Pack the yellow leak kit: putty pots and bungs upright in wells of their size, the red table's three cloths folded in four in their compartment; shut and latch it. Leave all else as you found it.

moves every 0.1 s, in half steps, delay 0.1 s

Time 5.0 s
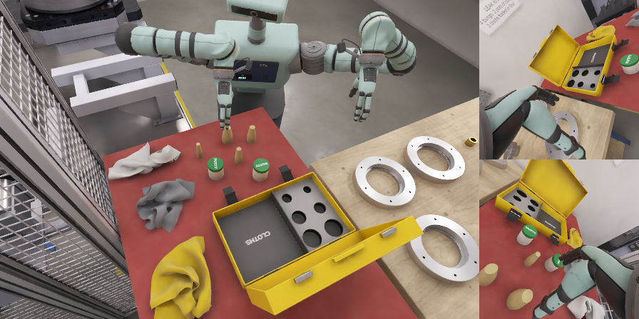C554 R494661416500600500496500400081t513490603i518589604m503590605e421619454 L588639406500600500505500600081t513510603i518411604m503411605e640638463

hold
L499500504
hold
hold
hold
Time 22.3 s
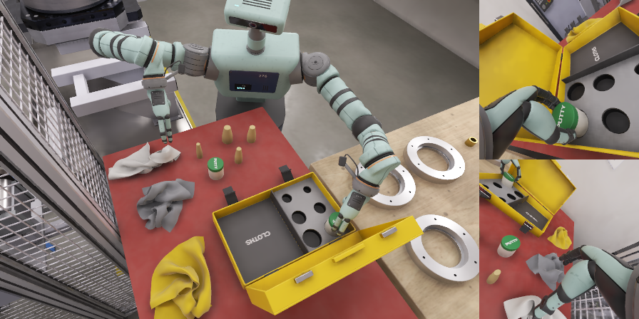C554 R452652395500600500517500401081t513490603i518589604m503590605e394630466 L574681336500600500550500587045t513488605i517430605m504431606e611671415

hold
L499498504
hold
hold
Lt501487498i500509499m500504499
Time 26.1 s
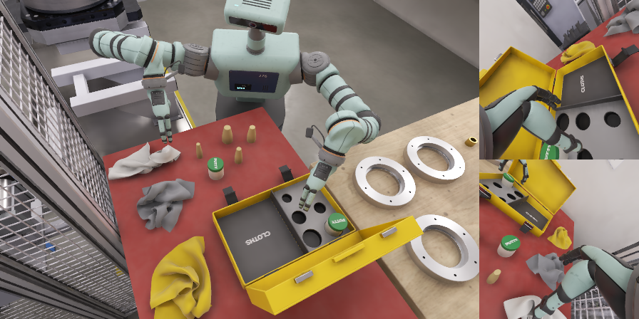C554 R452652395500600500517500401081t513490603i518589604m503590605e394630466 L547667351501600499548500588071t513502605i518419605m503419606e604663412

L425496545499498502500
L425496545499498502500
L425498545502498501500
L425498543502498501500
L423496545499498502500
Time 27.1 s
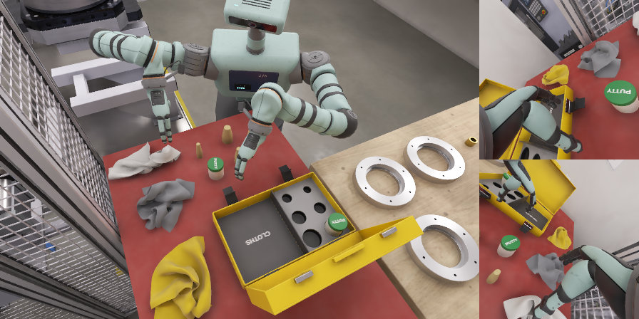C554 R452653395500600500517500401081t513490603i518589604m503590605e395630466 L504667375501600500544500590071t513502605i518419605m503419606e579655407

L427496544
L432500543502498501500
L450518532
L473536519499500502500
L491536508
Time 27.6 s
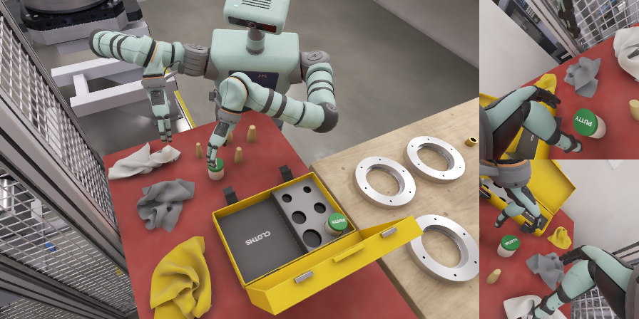C554 R451652395500600500517500401081t513490603i518589604m503590605e395630466 L487671384501600500542499591071t513502605i518419605m503419606e567653407

L501528503
L503514503
hold
hold
hold
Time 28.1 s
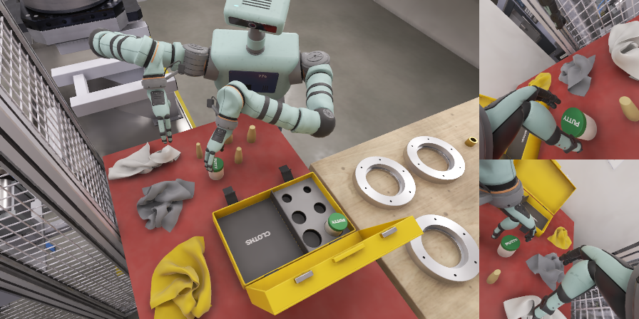C554 R452652395500600500517500401081t513490603i518589604m503590605e395630466 L486676385500600500543500590071t513502605i518419605m503419606e567656407

hold
hold
L504496501
L504496499
L504498501
Le496510501
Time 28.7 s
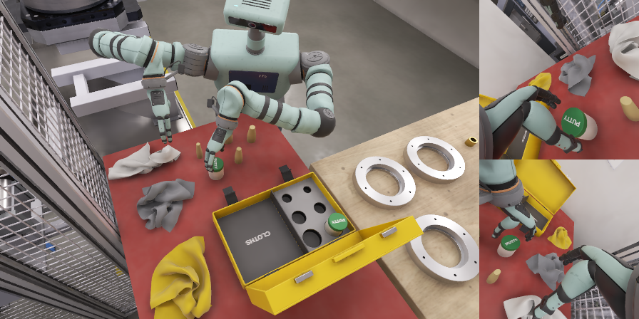C554 R452652395500600500517500401081t513490603i518589604m503590605e395630466 L486676384500600500543500590071t513502605i518419605m503419606e567656407

hold
hold
L503502503
L503508503
L501514503
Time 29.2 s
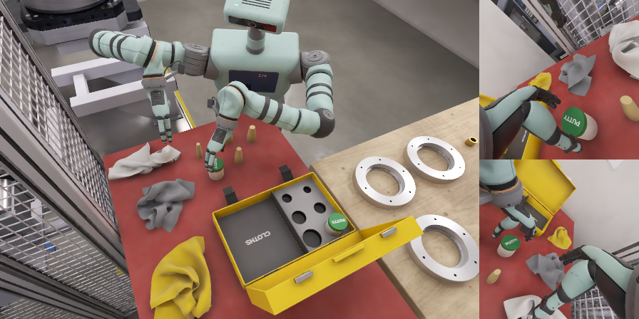C554 R452652395500600500517500401081t513490603i518589604m503590605e395630466 L486677385500600500543500590071t513502605i518419605m503419606e567658407

L501520503
L501520503
L501516503
L501512503
L501510504
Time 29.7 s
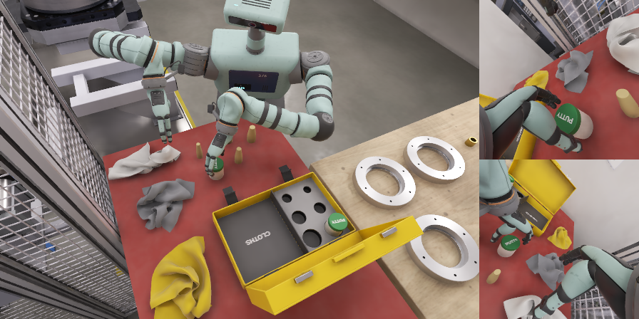C554 R452652395500600500517500401081t513490603i518589604m503590605e395630466 L486683384500600500543500590071t513502605i518419605m503419606e568662407

hold
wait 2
Lt500496500i500504500m500504500
hold
Li500504500
Lt500497500i500504500m500504500
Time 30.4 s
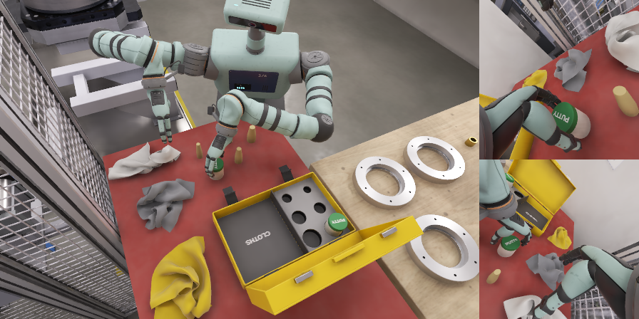C554 R452652395500600500517500401081t513490603i518589604m503590605e395630466 L486684385500600500543500590063t513499605i518423605m503423606e568662407

Lt500497500i500504500m500504500
Lt500497500i500504500m500505500
Lt500497500i500505500m500505500
Lt500497500m500505500
Lt500497500i500505500m500505500
Lt500497500i500499500m500505500
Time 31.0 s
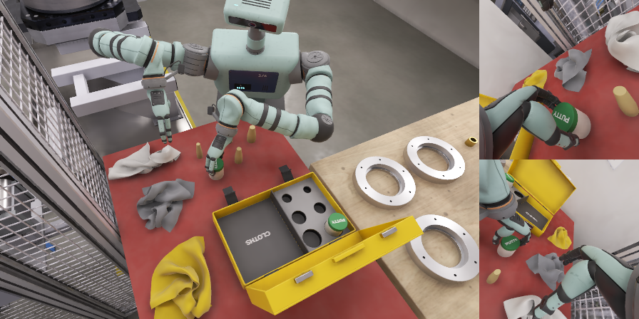C554 R452652395500600500517500401081t513490603i518589604m503590605e395630466 L486684385500600500543500590052t513495605i518429605m503430606e568662407

Lt500497500m500506500
Lt500497500m500506500
Lt500500499i500501500m500501499
Lt500493500i500506500m500502499
Lt500487499i500510499m500504498
Lt500483499i500511499m500506499
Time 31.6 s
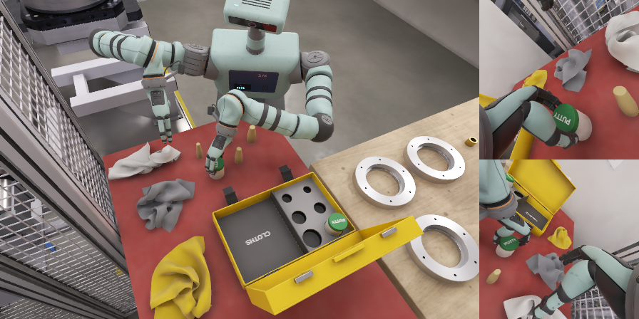C554 R452652395500600500517500401081t513490603i518589604m503590605e395630466 L486684385500600500543500590047t513492605i518431605m503433606e568662407

hold
Lt501483498i500510499m500508499
hold
Lm501508498
Li499510499
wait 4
L504484501
L502468501
L501452503
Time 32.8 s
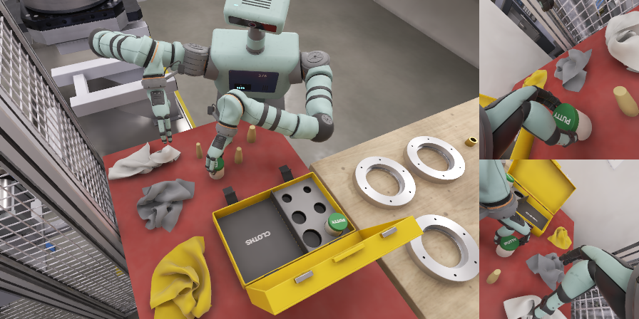C554 R452653395500600500517500401081t513490603i518589604m503590605e395630466 L486682385500600500543500590045t513491605i518433605m504434606e568660407

L503438503
L506428500
L513428494500498500500e499464504
L532448479500496500500e513482500
L550470463e530500497
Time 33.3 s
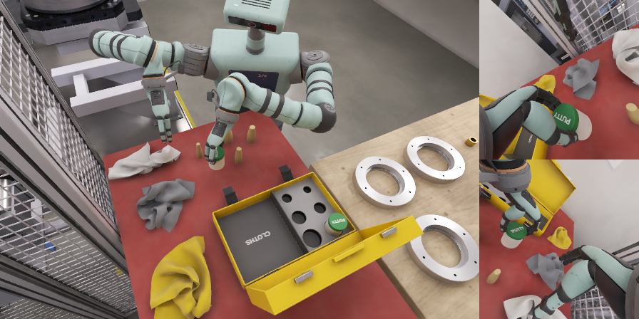C554 R452652395500600500517500401081t513490603i518589604m503590605e395630466 L488666383500600500542500591045t513491605i518433605m504434606e568650408

L560486456500496500500e539510496
L563492455498496499500
L561496454498496499500
L560496456500496500500
L560496456500494500500
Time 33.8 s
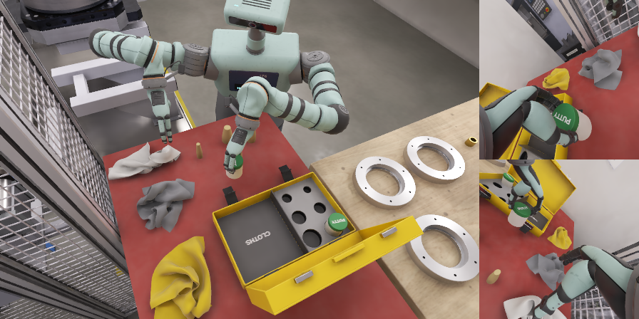C554 R452652395500600500517500401081t513490603i518589604m503590605e395630466 L504664370500600500539500592045t513491605i518433605m504434606e579653407

L561496454
L561496454500496500500
L561496454500496500500
L563496455498496499500
L560496456498494499500
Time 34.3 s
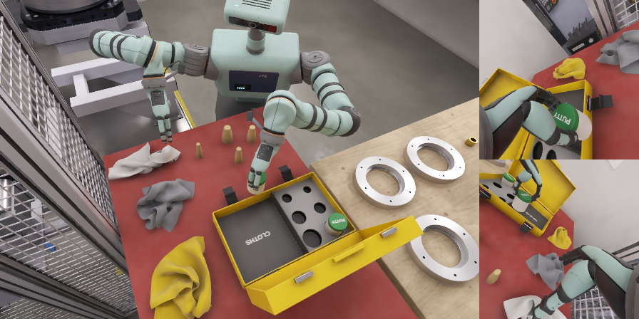C554 R452652395500600500517500401081t513490603i518589604m503590605e394630466 L520664357500600500535500594045t513491605i518433605m504434606e588655407

L560496456
L560498456500496500500
L561496454500496500500
L561496454498496499500
L560496456498494499500
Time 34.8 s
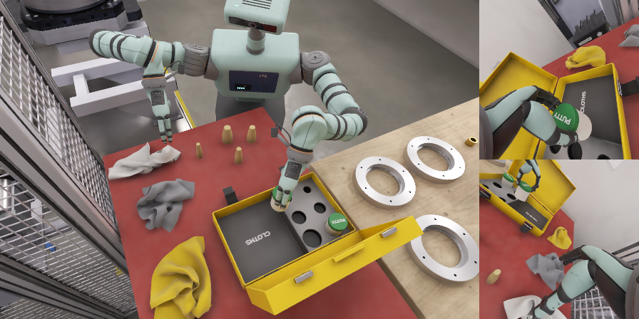C554 R452652395500600500517500401081t513490603i518589604m503590605e394630466 L536664344500600501531499595045t513491605i518433605m504434605e593656408

L560496456
L560496456500496500500
L560498456498494499500
L555508461t500483498
L546522467498496499500
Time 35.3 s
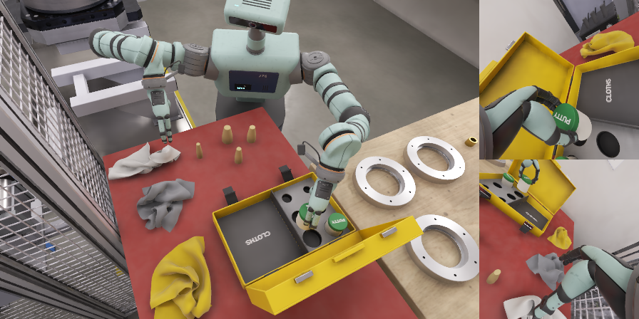C554 R452652395500600500517500401081t513490603i518589604m503590605e394630466 L552665331500600500527500596045t513491605i518433605m504434605e594655409

L527536481
L509542497
L503534503
L501524504
L499510504
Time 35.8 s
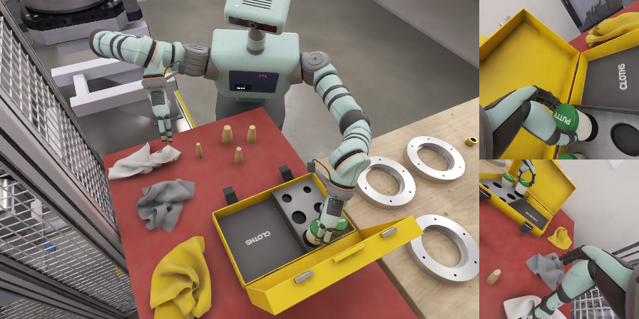C554 R452652395500600500517500401081t513490603i518589604m503590605e394630466 L557675327501600500526500597045t513491605i518433605m504434605e596661409

hold
L501496504
hold
hold
L499498504
L497500503
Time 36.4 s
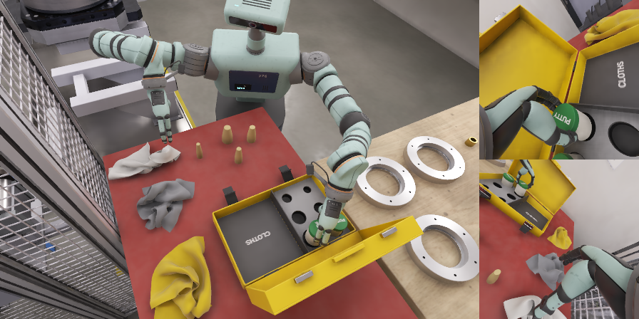C554 R452652395500600500517500401081t513490603i518589604m503590605e394630466 L557676327501600500526500597045t513491605i518433605m504434605e596661409

L499504504
L501508504
L501512504
L501514503
L501512503
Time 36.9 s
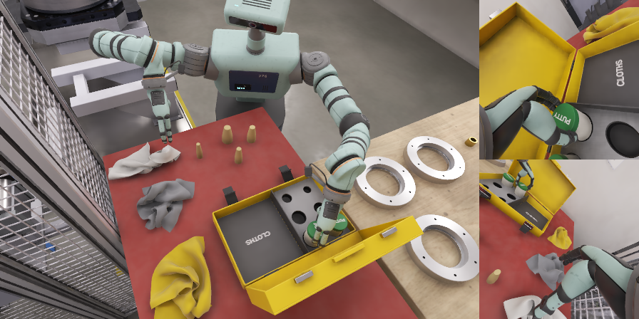C554 R452652395500600500517500401081t513490603i518589604m503590605e394630466 L557679327501600500526500597045t513491605i518433605m504434605e597664409

L501508504
L501506504
hold
L501500503
hold
